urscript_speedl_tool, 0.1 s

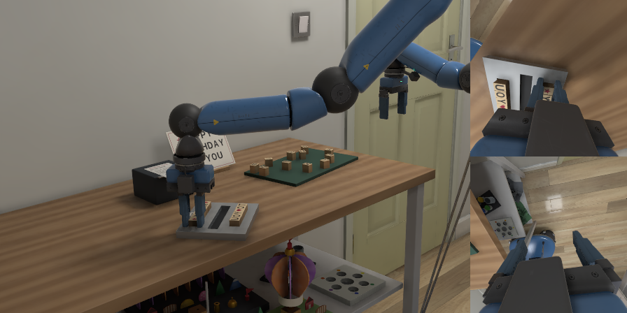R 516 408 1910, 0 100 0, 75 0 66, 94. L -112 475 1183, 0 100 0, -98 0 20, 22. Base. Camera 505, -1 27 96, 100 4 0

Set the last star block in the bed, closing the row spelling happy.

speedl(in_tool([0.000, 0.000, 0.000, 0.00, 0.00, 0.00]), a=5) # right
rq_move(0) # right
speedl(in_tool([0.000, 0.000, 0.000, 0.00, 0.00, 0.00]), a=5) # left
rq_move(156) # left
set_base([0.000, 0.000, 0.00])
